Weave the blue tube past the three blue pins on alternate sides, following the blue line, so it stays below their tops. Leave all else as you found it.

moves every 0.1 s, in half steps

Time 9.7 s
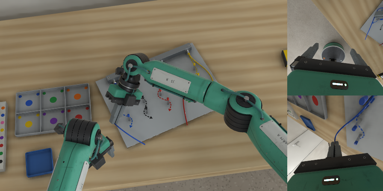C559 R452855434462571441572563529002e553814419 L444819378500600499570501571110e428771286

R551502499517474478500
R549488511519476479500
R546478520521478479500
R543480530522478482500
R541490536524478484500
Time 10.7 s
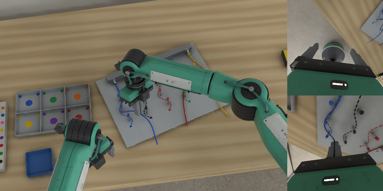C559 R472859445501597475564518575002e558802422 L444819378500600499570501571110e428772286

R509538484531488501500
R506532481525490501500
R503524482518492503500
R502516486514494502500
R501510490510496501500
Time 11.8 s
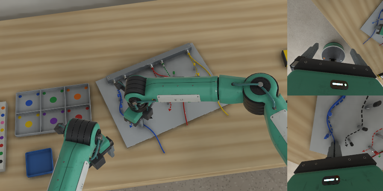C559 R473868440500600500556500583008e565801425 L444819378500600499570501571110e428772286

hold
hold
R501494496500500500506
R499480496
R498462493
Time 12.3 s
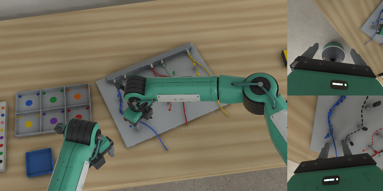C559 R473867440500600499556500583042e565801425 L444819378500600499570501571110e428772286

R498436493
R499416496500500500540
R499404496500500500540
R501408496500500500527
R501424498
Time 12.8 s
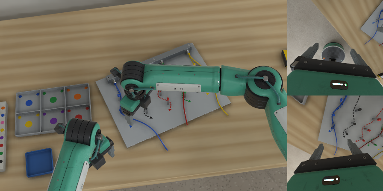C559 R472845439500600500556501583090e565791425 L444819378500600499570501571110e428772286

R501446498
R501470498
hold
hold
hold
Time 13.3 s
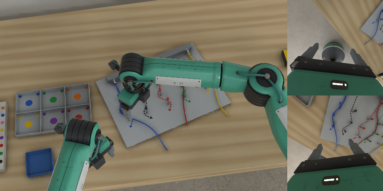C559 R472838439500600499556501583090e565788424 L444819378500600499570501571110e428772286

hold
hold
hold
hold
hold
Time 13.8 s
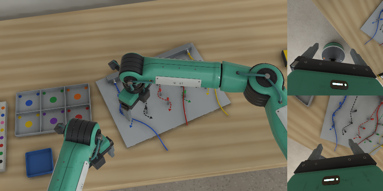C559 R472838439500600499556501583090e565788424 L444819378500600499570501571110e428772286

done
